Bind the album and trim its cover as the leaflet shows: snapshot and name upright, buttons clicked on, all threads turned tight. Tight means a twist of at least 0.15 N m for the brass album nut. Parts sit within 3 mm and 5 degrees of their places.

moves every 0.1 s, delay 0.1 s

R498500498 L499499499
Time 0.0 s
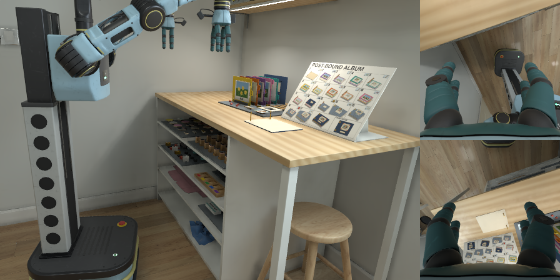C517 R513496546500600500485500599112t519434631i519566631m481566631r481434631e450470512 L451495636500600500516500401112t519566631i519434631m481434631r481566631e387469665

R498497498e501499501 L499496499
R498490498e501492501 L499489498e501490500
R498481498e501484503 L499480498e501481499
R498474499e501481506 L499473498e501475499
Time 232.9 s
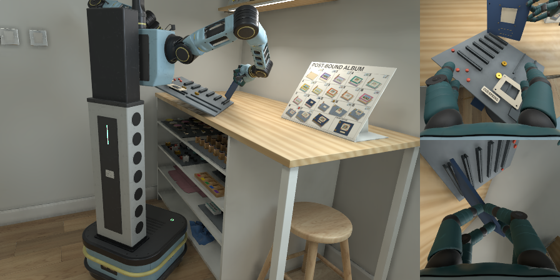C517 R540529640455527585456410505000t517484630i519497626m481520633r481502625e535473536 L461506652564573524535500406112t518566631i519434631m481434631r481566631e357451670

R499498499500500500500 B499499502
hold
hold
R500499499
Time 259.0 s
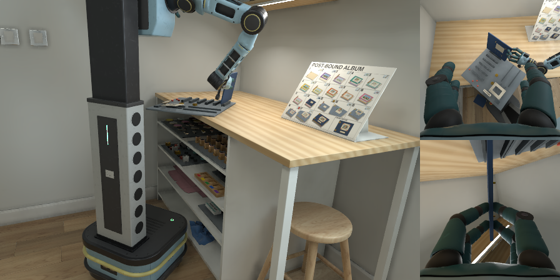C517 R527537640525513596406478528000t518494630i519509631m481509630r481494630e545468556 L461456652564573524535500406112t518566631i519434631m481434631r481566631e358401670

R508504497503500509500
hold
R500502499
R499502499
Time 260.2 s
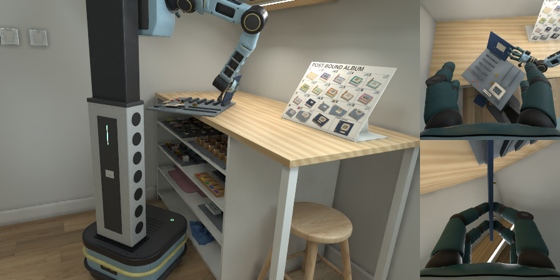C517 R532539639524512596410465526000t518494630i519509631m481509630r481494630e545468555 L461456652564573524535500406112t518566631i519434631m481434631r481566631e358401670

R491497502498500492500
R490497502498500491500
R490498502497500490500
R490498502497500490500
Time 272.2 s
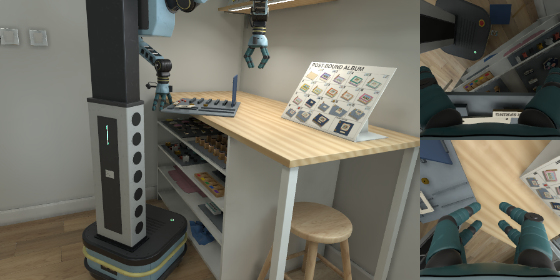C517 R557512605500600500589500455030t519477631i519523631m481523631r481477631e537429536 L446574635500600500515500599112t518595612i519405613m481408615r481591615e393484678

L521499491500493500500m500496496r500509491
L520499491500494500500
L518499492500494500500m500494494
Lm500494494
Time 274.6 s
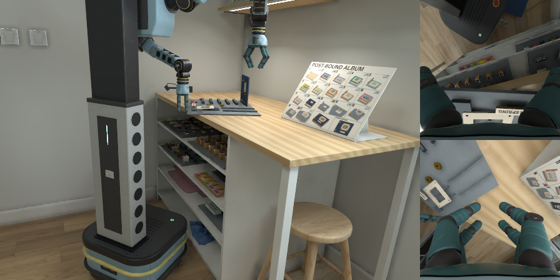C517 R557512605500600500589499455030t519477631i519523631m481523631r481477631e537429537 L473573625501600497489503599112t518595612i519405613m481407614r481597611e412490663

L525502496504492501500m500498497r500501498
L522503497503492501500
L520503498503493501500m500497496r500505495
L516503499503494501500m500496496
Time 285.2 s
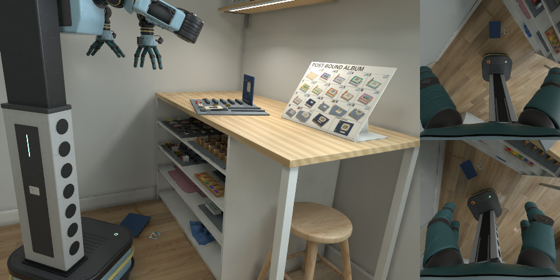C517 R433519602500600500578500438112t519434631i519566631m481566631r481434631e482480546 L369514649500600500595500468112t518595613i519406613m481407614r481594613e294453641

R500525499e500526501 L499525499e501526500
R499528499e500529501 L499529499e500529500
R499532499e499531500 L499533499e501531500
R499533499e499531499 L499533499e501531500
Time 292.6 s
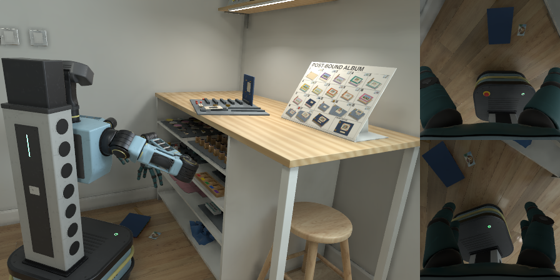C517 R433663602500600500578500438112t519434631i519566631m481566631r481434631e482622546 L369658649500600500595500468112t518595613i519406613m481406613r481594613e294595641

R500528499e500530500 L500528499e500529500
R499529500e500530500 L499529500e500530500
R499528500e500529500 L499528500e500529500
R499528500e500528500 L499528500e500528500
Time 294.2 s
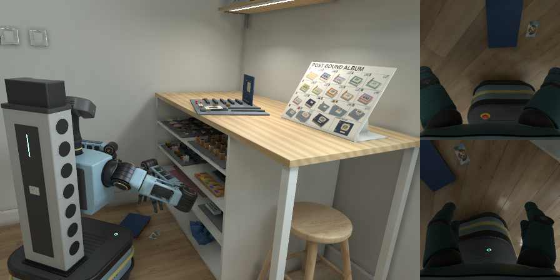C517 R433698602500600500578500438112t519434631i519566631m481566631r481434631e482657546 L369693649500600500595500468112t518595613i519406613m481406613r481594613e294631641

R500528499e500528500 L500527500e501528500
R500528499e500529500 L500528500e500528500
R500526500e500529501 L500526500e500528500
R500523500e500528502 L500524500e500528500
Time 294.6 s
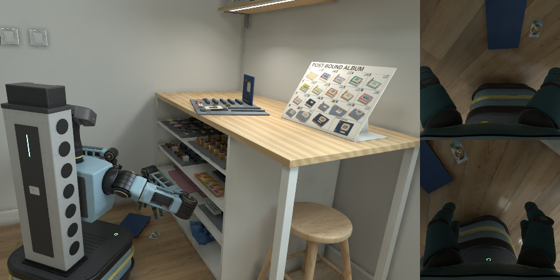C517 R433707602500600500578500438112t519434631i519566631m481566631r481434631e482666546 L369702649500600500595500468112t518595613i519406613m481406613r481594613e294639641

R499520500e500525502 L500520500e500524500
R499516500e500520501 L500516499e500519500
R500511500e500514501 L500511499e500513500
R500507500
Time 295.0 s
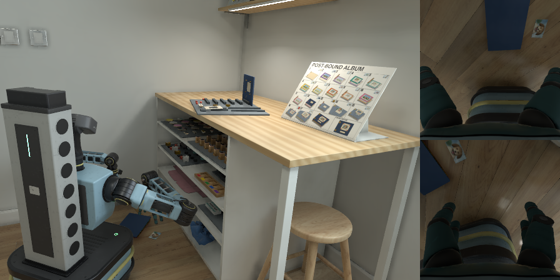C517 R433714602500600500578500438112t519434631i519566631m481566631r481434631e482674546 L369709649500600500595500468112t518595613i519406613m481406613r481594613e294647641

L499503500
hold
hold
hold
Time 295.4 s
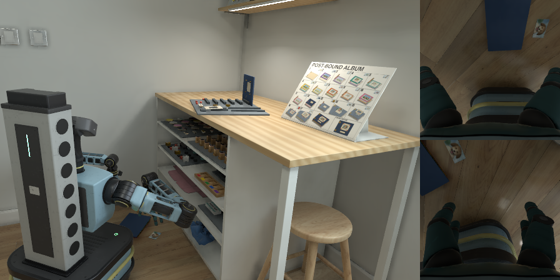C517 R433715602500600500578500438112t519434631i519566631m481566631r481434631e482676546 L369710649500600500595500468112t518595613i519406613m481406613r481594613e294649641

L505510503
L510521507501499499500
L517535511502499499500
L523545515504498499500
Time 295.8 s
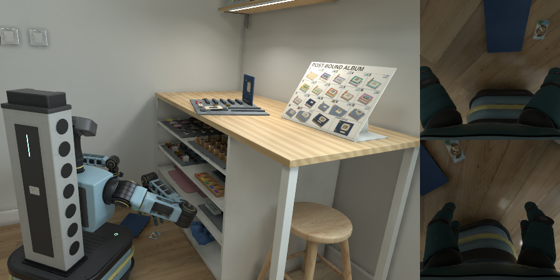C517 R433715602500600500578500438112t519434631i519566631m481566631r481434631e482676546 L372716651500600500595500469112t518595613i519406613m481406613r481594613e297651642

L526552517504498499500
L528556519505498498500
L528558519505498498500
L529558519505498498500
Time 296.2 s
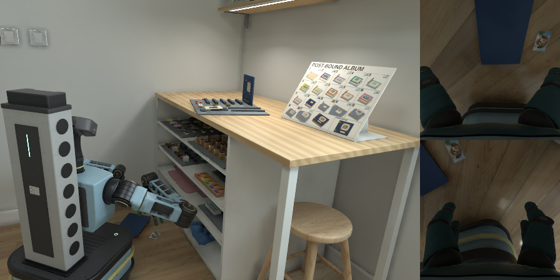C517 R433715602500600500578500438112t519434631i519566631m481566631r481434631e482676546 L379730656500600503596501471112t518595613i519406613m481406613r481594613e304657642

L528558518505498498500
L527557517505498498500
L521554514505498498500
L514549509
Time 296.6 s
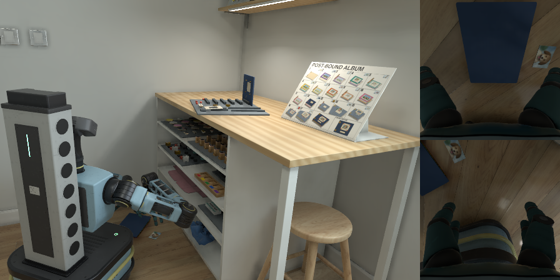C517 R433715602500600500578500438112t519434631i519566631m481566631r481434631e482676546 L388749662501600507596501473112t518595613i519406613m481406613r481594613e317667640

L508541505
L504533502
L501522500
L500512500
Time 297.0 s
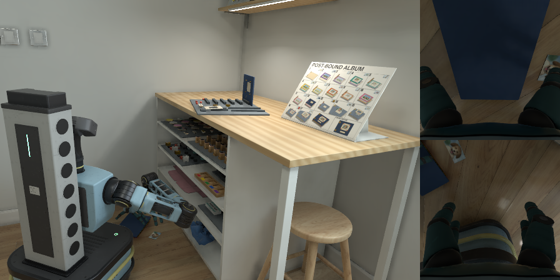C517 R433715602500600500578500438112t519434631i519566631m481566631r481434631e482676546 L391762664502600509597501474112t518595613i519406613m481406613r481594613e324674636

hold
hold
hold
hold
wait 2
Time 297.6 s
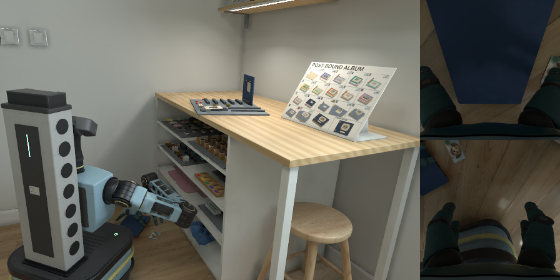C517 R433715602500600500578500438112t519434631i519566631m481566631r481434631e482676546 L391764664502599510597500474112t518595613i519406613m481406613r481594613e325676635

L500499501
L501499501
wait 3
L499504500
L499509500
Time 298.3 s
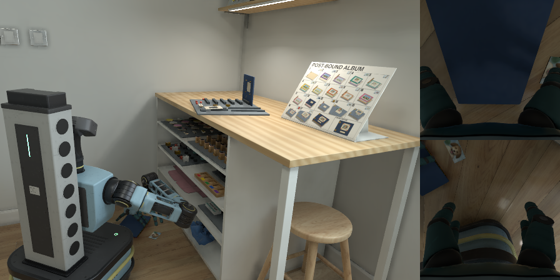C517 R433715602500600500578500438112t519434631i519566631m481566631r481434631e482676546 L391764664502599510597500474112t518595613i519406613m481406613r481594613e326676635

L499514499
L499515499
L500515499501500499500
L500513500
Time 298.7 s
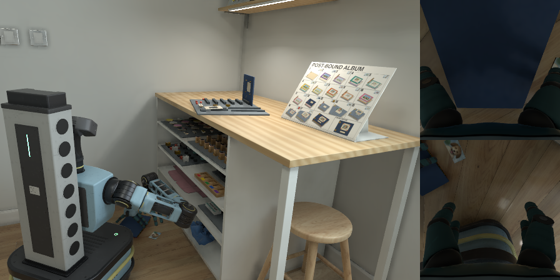C517 R433715602500600500578500438112t519434631i519566631m481566631r481434631e482676546 L391767664502599510597500474112t518595613i519406613m481406613r481594613e327677633

hold
L499504500
hold
hold
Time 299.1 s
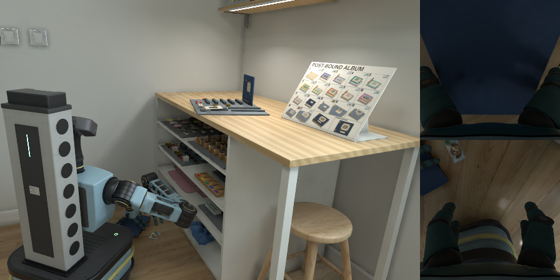C517 R433715602500600500578500438112t519434631i519566631m481566631r481434631e482676546 L391771664503599511597500474112t518595613i519406613m481406613r481594613e328679632

L500500500
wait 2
Lt500493505i500507504m500506504r500494504
Lt500489507i500511507
Lt500492505m500506504r500494504
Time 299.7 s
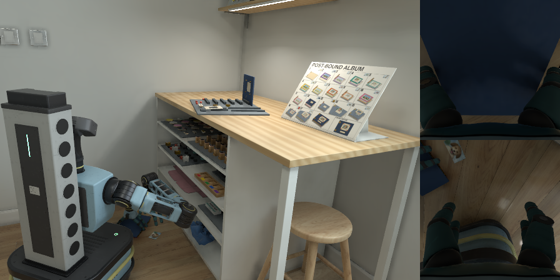C517 R433715602500600500578500438112t519434631i519566631m481566631r481434631e482676546 L391771664503599511597500474112t518589617i519411617m481411617r481589617e328679632

Lt500501500i500499500m500501501r500499501
Lt500499501i500504503m500507505r500494504
Lt500497502r500494504
Lt500496503m500507505
hold
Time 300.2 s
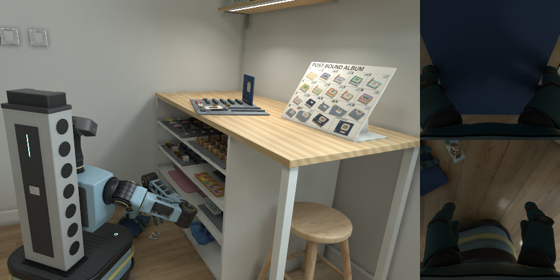C517 R433715602500600500578500438112t519434631i519566631m481566631r481434631e482676546 L391771664503599511597500474112t518588618i519412617m481412617r481588618e328679632

hold
Lr500495503
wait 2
L497501498500496500500
L494501495500491500500
L490501492500485500500
L488501489500481500500
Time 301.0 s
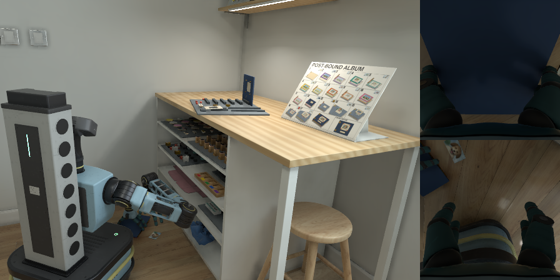C517 R433715602500600500578500438112t519434631i519566631m481566631r481434631e482676546 L390771663503599511598499481112t518588618i519412617m481412617r481587618e326679633

L488501487500478500500
L488501486499476501500i500505504r500497503
L488501485499475501500
L489501485499475501500
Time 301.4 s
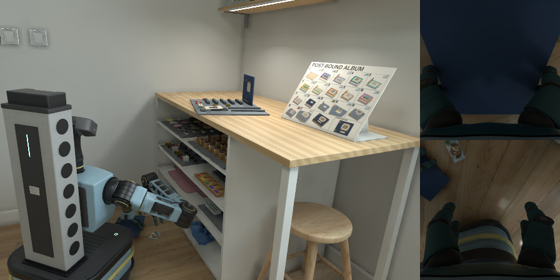C517 R433715602500600500578500438112t519434631i519566631m481566631r481434631e482676546 L386771659500599511600499506112t518588618i519412618m481412618r481588618e322679634

L491501485500475500500
L492501485500475500500
L493501484500475500500
L494501483500475500500
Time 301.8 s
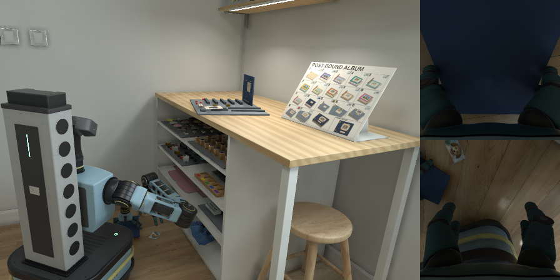C517 R433715602500600500578500438112t519434631i519566631m481566631r481434631e482676546 L383771655497599511595499532112t518588618i519412618m481412618r481589618e319680634

L495501483499475500500
L497501483499475500500
L498501483499475500500i500503502r500495503
L500501483500475500500
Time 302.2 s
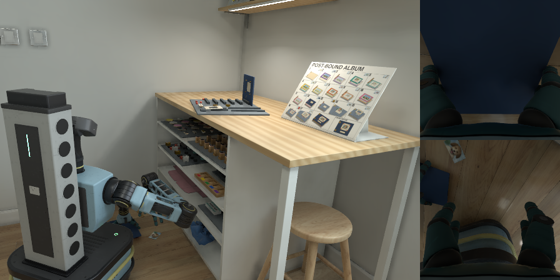C517 R433715602500600500578500438112t519434631i519566631m481566631r481434631e482676546 L382771649495599509583499556112t518588618i519412618m481412618r481588618e318681634

L501501482500475500500
L502501482500475500500
L503501482499475500500
L503501483499477500500
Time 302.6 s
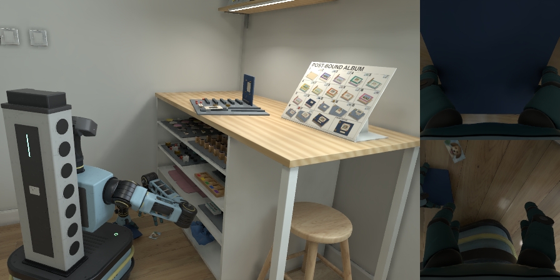C517 R433715602500600500578500438112t519434631i519566631m481566631r481434631e482676546 L382771645493599508567499574112t518588618i519412618m481412618r481588618e318682633

L503501485499480500500
L503501488500484501500
L502501492
hold
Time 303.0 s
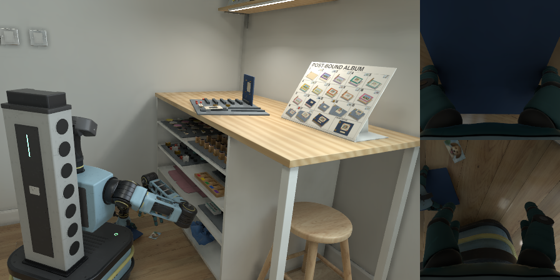C517 R433715602500600500578500438112t519434631i519566631m481566631r481434631e482676546 L383771641491599506551499586112t519588618i519412618m481412618r481588618e319684632

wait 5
Lt500497502i500503502m500504503r500497503
Lt500499501i500501501m500501501r500499501
Lt500501499i500499499m500499499r500501499
Lt500504497i500496497m500496497r500503497
Li500495496m500495496r500504497
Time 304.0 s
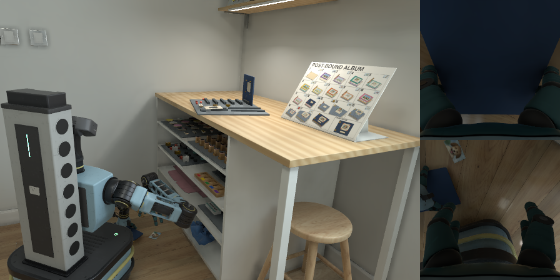C517 R433715602500600500578500438112t519434631i519566631m481566631r481434631e482676546 L383771640491599506548500588112t519591616i519411617m481411617r481590617e319685631

Lm500496497
Li500497498
L500499500t500501499i500497498m500498498r500502498
L500497500
L500488500t500501499
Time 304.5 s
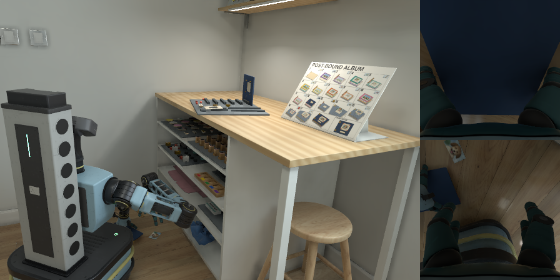C517 R433715602500600500578500438112t519434631i519566631m481566631r481434631e482676546 L383771640491599505548500588112t519593614i519406613m481407614r481593614e319685631

L500477500m500498498e494488508
L500462500e491481512
L499450500
L499439500
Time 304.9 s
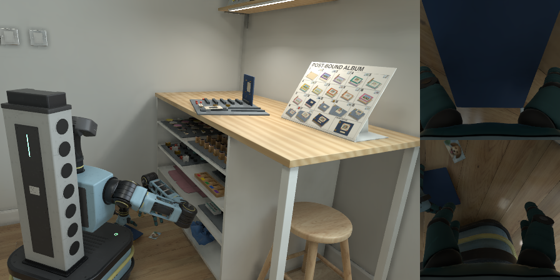C517 R433716602500600500578500438112t519434631i519566631m481566631r481434631e482677546 L383765640491599506548500588112t519594613i519405613m481408615r481593614e318682633

L499435500
L499441500
L499453500
L500470500
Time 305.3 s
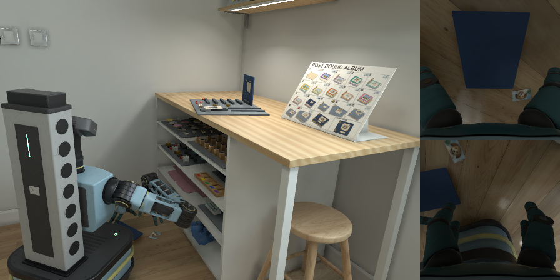C517 R433715602500600500578500438112t519434631i519566631m481566631r481434631e482676546 L383746640491599506548499588112t519594613i519405613m481408615r481593614e314674638

hold
hold
hold
hold
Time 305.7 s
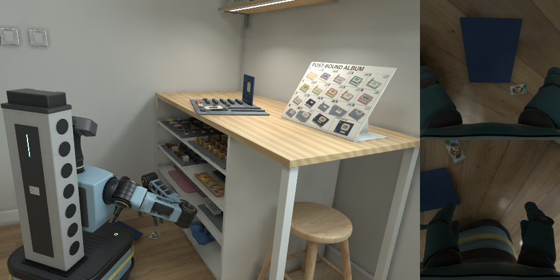C517 R433715602500600500578500438112t519434631i519566631m481566631r481434631e482676546 L383739640491599505548500588112t519594613i519405613m481408615r481593614e313670639

hold
Lt500499501i500501501m500499500r500501500
Lt500493506i500508506m500505505r500494505
Lt500483512i500518513m500517512r500483512
Lt500477515i500524515m500524515r500476515
Lt500480511i500521512m500522512r500478512
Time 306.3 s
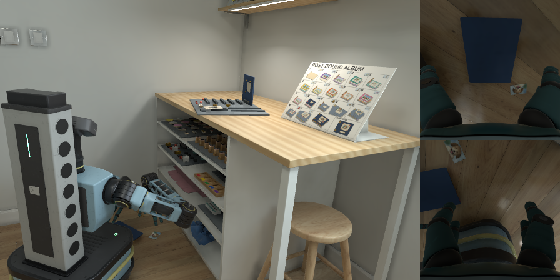C517 R433715602500600500578500438112t519434631i519566631m481566631r481434631e482676546 L383739640491599505548500588112t519582622i519416622m481416622r481584621e313670639

Lt500488506
hold
hold
Lr500499501
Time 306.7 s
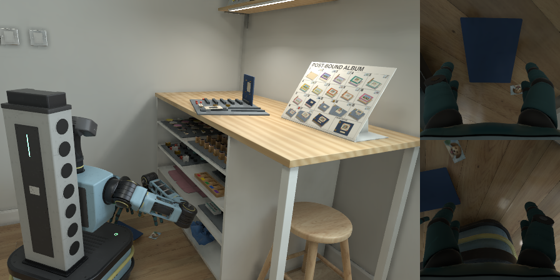C517 R433715602500600500578500438112t519434631i519566631m481566631r481434631e482676546 L383739640491599505548500588112t519566631i519433631m481434631r481566630e313670639

B499504497
B495515488
B491530476
L499499500500500499500 B487542465
